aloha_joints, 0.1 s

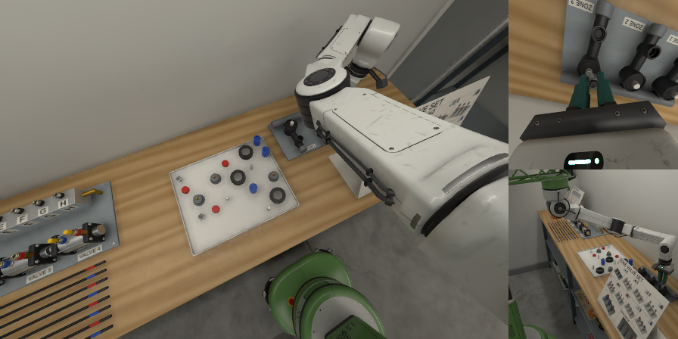R joints 7 62 74 58 -58 -87 -84, 784 -376 105, 0 1 -100, -39 92 1, 18. Torso joints 593. Base. Head -28 68. Camera 493 168 629, 33 -18 -93, -47 -88 0
[0.118, 1.073, 1.290, 1.005, -1.007, -1.526, -1.470, 0.19, 0.593, 0.000, 0.000, 0.000, -0.490, 1.187]

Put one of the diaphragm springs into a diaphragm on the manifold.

[0.143, 1.079, 1.283, 0.981, -1.006, -1.516, -1.471, 0.00, 0.593, 0.000, 0.000, 0.000, -0.490, 1.185]
